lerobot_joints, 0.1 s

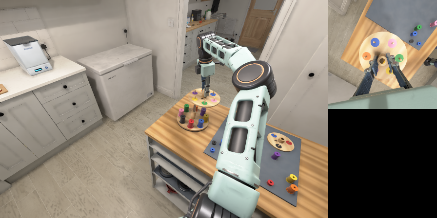R joints -134 -60 -118 53 -60 90 95, 618 -285 1119, -3 -18 -98, -99 10 1, 29. Torso joints 437. Base. Camera 2 114 1582, 73 -18 -65, -24 -97 0
{"j1.pos": -134.5, "j2.pos": -59.8, "j3.pos": -117.8, "j4.pos": 53.1, "j5.pos": -60.1, "j6.pos": 90.2, "j7.pos": 95.3, "grip.pos": 21, "t1.pos": 437.3, "forward.pos": 0.0, "left.pos": 0.0, "turn_left.pos": 0.0}

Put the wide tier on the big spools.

{"j1.pos": -136.1, "j2.pos": -59.7, "j3.pos": -118.0, "j4.pos": 53.2, "j5.pos": -60.0, "j6.pos": 90.6, "j7.pos": 97.8, "grip.pos": 17, "t1.pos": 437.4, "forward.pos": 0.0, "left.pos": 0.0, "turn_left.pos": 0.0}
